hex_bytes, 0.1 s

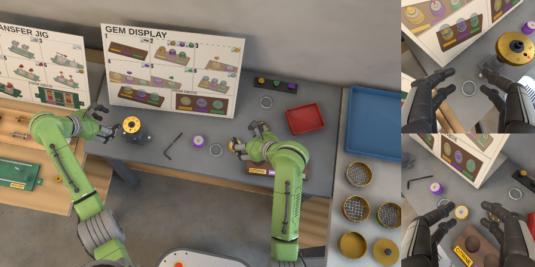R 141 1212 366, -35 81 47, 80 0 59, 47, tips 18 -31 147, 18 32 147, -18 32 146, -18 -32 147. L -291 1230 425, 44 83 35, 62 0 -78, 49, tips 18 32 147, 18 -32 147, -18 -32 147, -18 32 147. Base. Camera 1301, 0 95 30, 100 0 0

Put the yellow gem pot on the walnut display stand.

8137C08867E67EB81E9F88008008008008008008008008008008008008008008008008008009CD800800800800800800800800800800800800800800800
